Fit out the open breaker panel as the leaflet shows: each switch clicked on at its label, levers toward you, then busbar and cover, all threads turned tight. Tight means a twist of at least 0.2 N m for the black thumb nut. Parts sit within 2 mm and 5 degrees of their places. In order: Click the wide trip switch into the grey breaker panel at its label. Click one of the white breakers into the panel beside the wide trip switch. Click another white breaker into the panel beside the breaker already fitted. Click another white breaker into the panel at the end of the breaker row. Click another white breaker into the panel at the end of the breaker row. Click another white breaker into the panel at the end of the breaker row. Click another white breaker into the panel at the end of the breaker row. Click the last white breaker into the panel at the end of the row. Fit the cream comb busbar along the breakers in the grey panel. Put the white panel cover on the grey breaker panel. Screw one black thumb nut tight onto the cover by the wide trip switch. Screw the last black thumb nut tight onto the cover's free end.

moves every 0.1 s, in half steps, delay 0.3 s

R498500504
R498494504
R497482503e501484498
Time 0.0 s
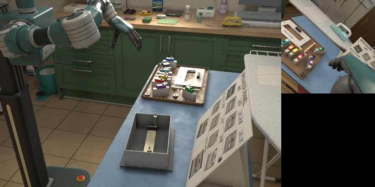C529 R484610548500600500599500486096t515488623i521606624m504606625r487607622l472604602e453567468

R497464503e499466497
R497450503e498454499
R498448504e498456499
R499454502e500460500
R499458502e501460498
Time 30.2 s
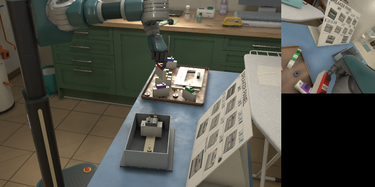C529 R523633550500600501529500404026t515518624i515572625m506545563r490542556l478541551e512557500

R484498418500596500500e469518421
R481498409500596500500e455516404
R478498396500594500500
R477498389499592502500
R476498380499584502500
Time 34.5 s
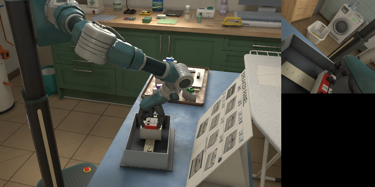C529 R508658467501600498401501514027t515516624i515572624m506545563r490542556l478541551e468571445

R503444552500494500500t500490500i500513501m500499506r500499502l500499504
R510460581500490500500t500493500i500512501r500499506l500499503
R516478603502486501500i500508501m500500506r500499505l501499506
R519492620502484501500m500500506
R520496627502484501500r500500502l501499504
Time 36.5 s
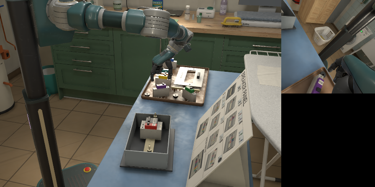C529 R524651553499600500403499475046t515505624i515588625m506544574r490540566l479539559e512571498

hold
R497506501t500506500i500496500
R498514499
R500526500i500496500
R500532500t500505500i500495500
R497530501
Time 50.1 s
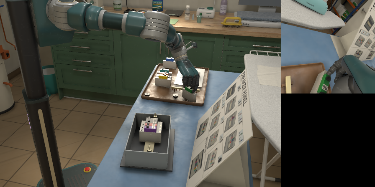C529 R557660543500600500553500415025t515518624i516572625m507544569r491540561l479539555e512574499

R497430501m500500497l500501498
R495414498500504500500m500501498r499501498
R490408493500508500500
R480418480500524500500
R467438466500542500500t502519497m500500499r500502499l500501499e493478482
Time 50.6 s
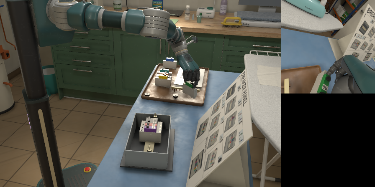C529 R557651544500600500553500415025t515518624i516572625m507544565r491541558l479540552e511570496

R450462450499562502500e490478478
R437480439499580502500e489482475
R429492434499590502500e486480472
R426494435500596500500e482488461
R423498437500596500500e475504447
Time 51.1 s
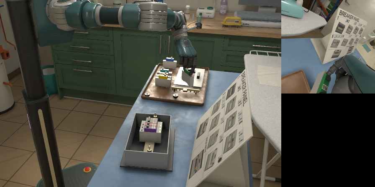C529 R551634537500600500527500404026t515518625i516572625m507545563r490543556l478541551e509563490

R422500439499596502500e468512438
R421500437499598502500
R421500432499598502500
R423500422499594502500
R426502410499590502500
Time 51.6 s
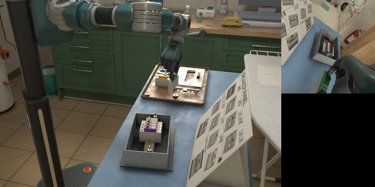C529 R533633521501600500449501414026t515518625i516572625m507545563r490543556l478542551e503561479

R435502399499580502500
R444500388500570500500
R457500380500556500500
R469500377500542500500
R481502376500528500500
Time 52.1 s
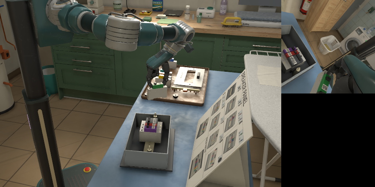C529 R515633499500600500403500477026t515518625i516572625m507545563r490543556l478542551e483567455

R489504381500518500500
R493508401497510501500e467490485
R496512426497506501500e484482493
R497512457e499482497
R500510480e502492501
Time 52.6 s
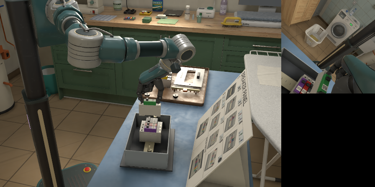C529 R508634468500600501401500512026t515518625i516572625m507545563r490543556l478542551e459573441

R500506496
hold
hold
hold
hold
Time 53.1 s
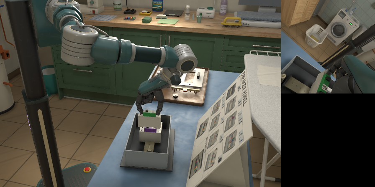C529 R507637457500600500401499515026t515518625i516572625m507545563r490543556l478542551e457570441

hold
R498498504
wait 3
R499508502499500497500
R498520504
R497534503499500497500
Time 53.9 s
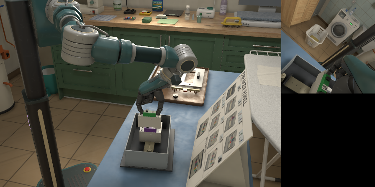C529 R507637457500600500401500515026t515518625i516572625m507545563r490543556l478542551e457570441

R497544501
R499548502
R498548504498502499500
R498544505
R498540505
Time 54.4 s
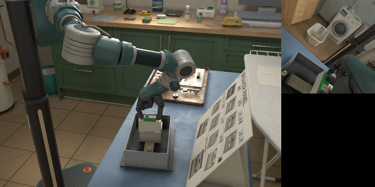C529 R507643457501600499401501515026t515518625i516572625m507545563r490543556l478542551e458569441

R498534505
R497528503
R497524501
R497522501
R497522501
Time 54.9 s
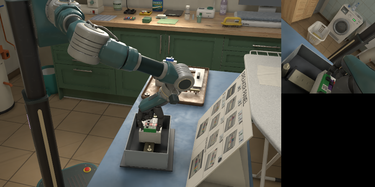C529 R508655458501600499401501516026t515518625i516572625m507545563r490543556l478542551e463570443

R497524501
R500524500
hold
R500522500
hold
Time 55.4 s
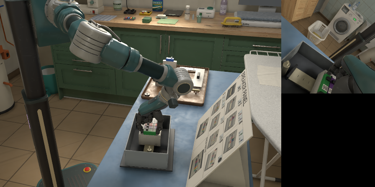C529 R507658458501600499401502516026t515517625i516572625m507545563r490543556l478542551e465570444

Rt501514498i501488498
Rt500505500i500496500
R499518502t500499500i500501500
R499512502t500499500
R499502502t500498500i500503500
R498480504t500497500i500503501
R500460511500496500500t500494500i500507501m500500502r500499501l500499501
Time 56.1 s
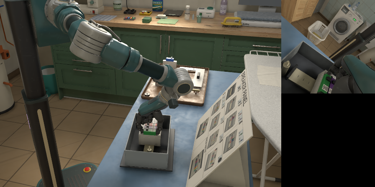C529 R507658458501600499401501516027t515516624i515572624m507545563r490543556l478542551e465570444

R502444529500488500500t500490500i500514501m500499506r500499502
R505446553500478500500r500498506l500499504
R512462582500462500500i500508500m500500506r500499504l500499504
R519478605500450500500m500500506r500497505l501499506
R523492622500442500500r500498504
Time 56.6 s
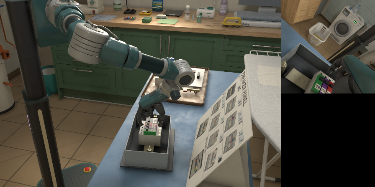C529 R508650461501600499401501510041t515508625i515584626m507544566r490542557l478541552e463569443

R524498629500438500500m500500503l501499504
R523500632500438500500m500500502l500500502e597504567
R521498632500438500500t500501500r500501501e597500578
R521498630500438500500r500501501e594498589
R521500630500436500500r500501501
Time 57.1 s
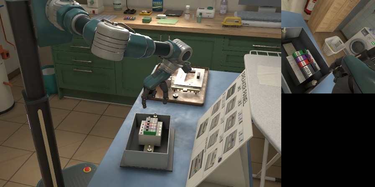C529 R514646489502600500407501463046t515505624i515588625m507544573r490539564l479539559e477571451

R521500630502438501500r500501501
R521500630502438501500
R521500630500438500500e564486618
R521498630500436500500e555478627
R523496631501438498500
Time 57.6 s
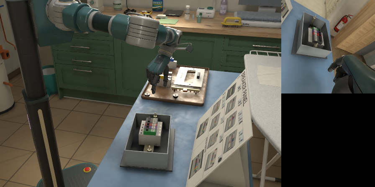C529 R521646523501600500440501420046t515505624i515588625m507544574r490540565l478539559e501571474

R523498631501438498500e529474627
R522500628500438500500e520478627
R524498629500436500500e510486620
R521500630502436501500e502500610
R521500630503438499500e494498602
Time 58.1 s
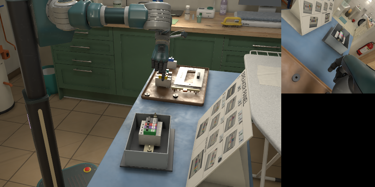C529 R527646556501600500492500400046t515505624i515588625m507544574r490541566l478539559e514567506

R521500630501438498500
R523498631501436498500
R523498631503436499500
R524500629503438499500e477514577
R524500629501438498500e472518577
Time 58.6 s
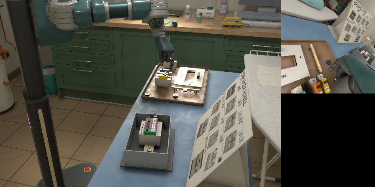C529 R534646590500600500546500411046t515505624i515588625m507544574r490541566l478539559e514565535

R522500628501438498500e471520575
R522504619503442499500
R519512605503450499500
R514518576503462499500
R509524550503474499500
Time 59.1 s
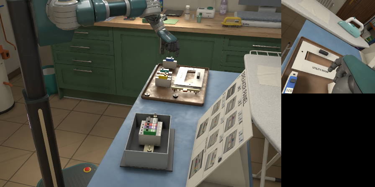C529 R540646620499600500583500445046t515505624i515588625m507544574r490541566l478539559e507568557

R506524522e490536513
R502520505501496498500e495534507
R498512499
hold
hold
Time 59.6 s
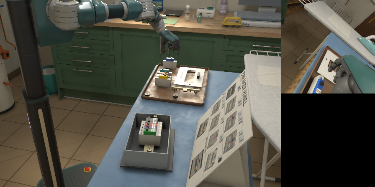C529 R544651638499600500596501472046t515505624i515588625m507544574r490541566l478539559e501574568

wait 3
R497500497
hold
R496498498
hold
hold
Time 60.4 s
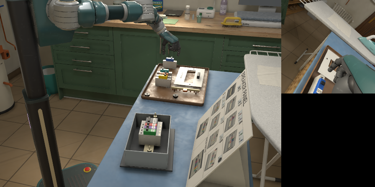C529 R544653637500600500596500472046t515505624i515588625m507544574r490541566l478539559e501576567

R494506499t500502500i500497500
R492514499t500504500i500495500
R492526499500498500500t500504500i500495500e496530498
R494530499t500504500i500495500e495540502
R495530498t500504500i500495500e494538499
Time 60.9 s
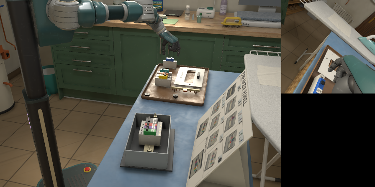C529 R543653637500600500596500472044t515506624i515587625m507544574r490541566l478539559e501576567

R496520498t500504500i500495500e494528504
R498510499t500504500i500495500
Rt500503500i500495500
Rt500504500i500495500
Rt500504500i499495500
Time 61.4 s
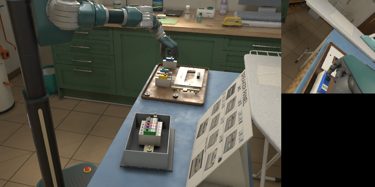C529 R543660637500600500596500473034t515512624i515579625m507544574r490541566l478539559e501583566

Rt500504500i499495500
Rt501500500i500499500
Rt500506499i501493499m500500499
Rt501513498i502487497m500500497r500500497l501500498
Rt501518497i502483496
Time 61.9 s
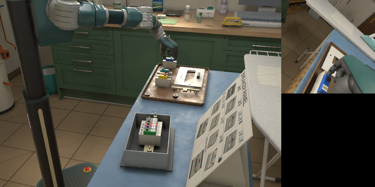C529 R543660637500600500596500473028t515516625i514574626m507544574r490541566l478539559e501584566

Rm500500497l501500497
Rt501519497i502483496m500500497r500500497
Rm500500497l500500498
Rm500500497r500500497l500500498
Ri502482496m500500497r499500497l500500498
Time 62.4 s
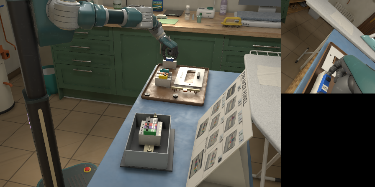C529 R543660637500600500596500473026t515517624i515572625m507544571r491540563l479539557e501584566

hold
R496488498m500500497r500501497l500501498
R496474498
R498452499m500500497r500501498l500501498
R498432499
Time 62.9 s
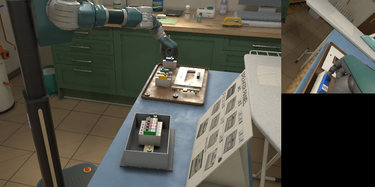C529 R543660637500600500596500473025t515518624i515572625m507544567r490540559l479540554e501584566

R497414497500502500500
R494408489499506502500m500501499r500501499l500501499
R492420468500516500500
R489440445500526500500
R488466414500542500500
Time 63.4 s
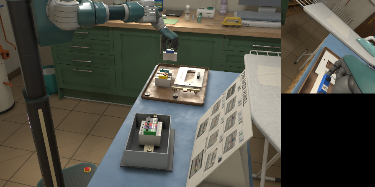C529 R543645636500600500596500472025t515518624i515572625m507544563r490541557l478541552e503576564

R483482390499554502500
R480494377499564502500
R478498372497568501500
R476500371497572501500
R474500371497576501500
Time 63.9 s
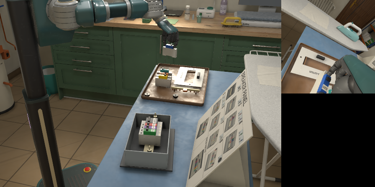C529 R540633617500600501582501443026t515518624i515572625m507545563r490542556l478542551e509568552

R472500370499578502500
R470502369499580502500t500518497r499501500
R470502369497580501500
R470502371497582501500
R470500371497582501500
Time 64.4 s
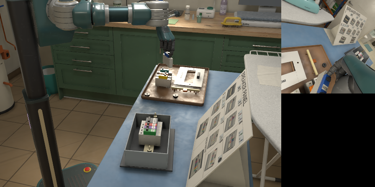C529 R534633584500600501531501405026t515518624i515572625m507545563r490542556l478542551e515570531

R470500371499582502500
R469500373499580502500
R467500372499580502500
R467500372499576502500
R467498372499574502500
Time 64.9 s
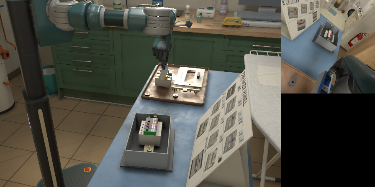C529 R527633551501600501462501408026t514518625i515572625m507545563r490543556l478542551e513570504

R468498374500572500500
R468498374498568499500
R470498375498564499500
R471498373499558502500
R471498373499552502500e404488420
